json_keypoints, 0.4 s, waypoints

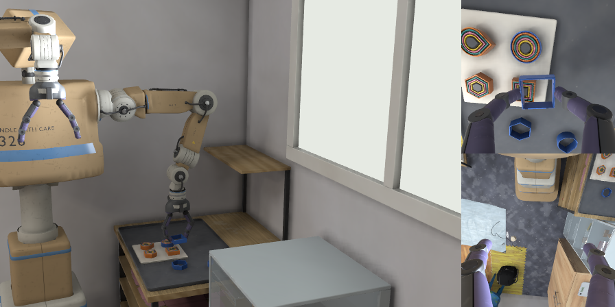R 284 25 513, 0 0 -100, 0 100 0, 126, tips 0 -74 146, 0 74 147. L 44 478 66, 0 0 -100, -6 100 0, 44, tips 0 30 146, 0 -30 146. Base. Camera 1780 -155 781, -88 43 -21, 43 90 1
{"right": {"points": [283.8, 25.0, 633.2, 283.6, -48.3, 513.3, 283.6, 97.8, 513.0], "thumb": [0.0, -74.4, 146.1], "index": [0.0, 73.6, 146.7]}, "left": {"points": [44.1, 478.1, 186.1, 42.6, 509.8, 66.1, 46.2, 446.3, 66.1], "thumb": [0.0, 29.9, 146.0], "index": [0.0, -30.4, 146.5]}, "base": [0.0, 0.0, 0.000]}

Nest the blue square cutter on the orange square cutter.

{"right": {"points": [283.5, 25.1, 633.1, 283.4, -48.1, 513.2, 283.4, 98.0, 513.1]}, "left": {"points": [59.6, 452.1, 172.5, 61.7, 476.5, 52.5, 57.9, 427.6, 52.6], "thumb": [0.0, 20.7, 144.0], "index": [0.0, -16.8, 143.5]}, "base": [0.0, 0.2, 0.000]}
